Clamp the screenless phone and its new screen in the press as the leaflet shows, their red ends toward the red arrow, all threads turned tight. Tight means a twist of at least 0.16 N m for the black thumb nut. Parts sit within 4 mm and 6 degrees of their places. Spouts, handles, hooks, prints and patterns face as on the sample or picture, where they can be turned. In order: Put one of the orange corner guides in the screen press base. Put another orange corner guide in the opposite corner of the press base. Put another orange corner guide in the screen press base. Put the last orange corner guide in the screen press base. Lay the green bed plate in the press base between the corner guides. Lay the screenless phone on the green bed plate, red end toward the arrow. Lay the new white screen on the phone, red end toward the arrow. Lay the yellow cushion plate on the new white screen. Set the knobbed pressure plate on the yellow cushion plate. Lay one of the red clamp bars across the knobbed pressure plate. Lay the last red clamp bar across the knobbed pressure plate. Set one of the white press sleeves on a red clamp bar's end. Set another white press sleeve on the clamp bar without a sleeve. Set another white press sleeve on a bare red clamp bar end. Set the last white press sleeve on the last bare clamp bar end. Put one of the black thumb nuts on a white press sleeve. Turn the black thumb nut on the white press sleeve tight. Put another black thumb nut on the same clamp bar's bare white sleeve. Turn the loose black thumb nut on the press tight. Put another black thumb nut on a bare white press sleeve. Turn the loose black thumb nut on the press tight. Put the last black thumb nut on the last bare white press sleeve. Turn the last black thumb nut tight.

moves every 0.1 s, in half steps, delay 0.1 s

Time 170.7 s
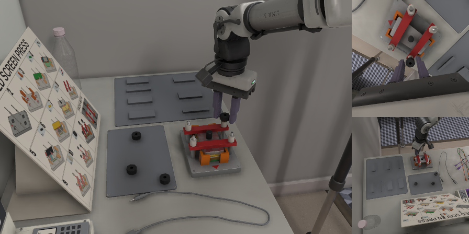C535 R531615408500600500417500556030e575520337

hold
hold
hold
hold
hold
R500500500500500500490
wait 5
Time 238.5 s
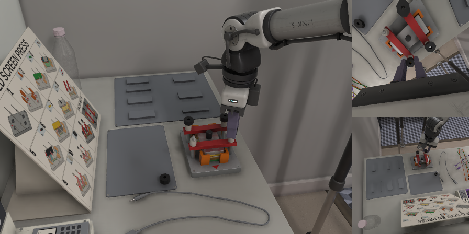C535 R533614393500600500551500586021e590521331

R501502501500616500500
R501502501500616500500
R501502501500616500500
R501502501500616500500
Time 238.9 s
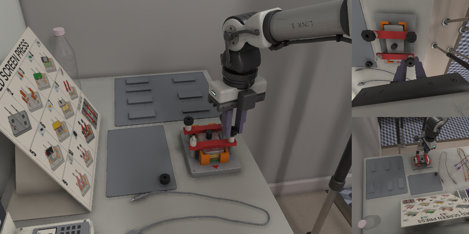C535 R533614393500600500598500520021e590521331

R501502501500614500500
R501502501500614500500
R501502501501616499500
R501502501501616499500
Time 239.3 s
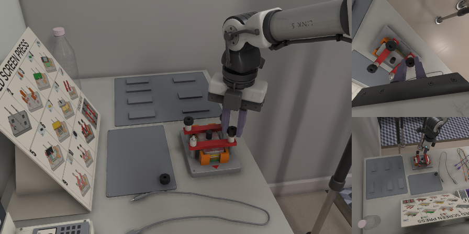C535 R533614393500600500580500441021e590521331

R501502501500616500500
R501502501500616500500
R501502501501614499500
R501502501501614499500
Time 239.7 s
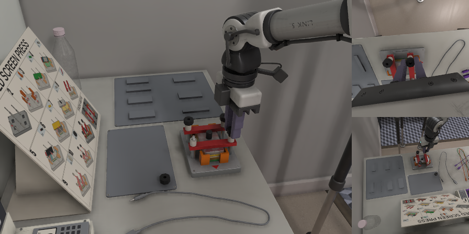C535 R533614393500600500509500400021e590521331

R501502501500608500510e501508499
R501502501500570500509
hold
R500502500
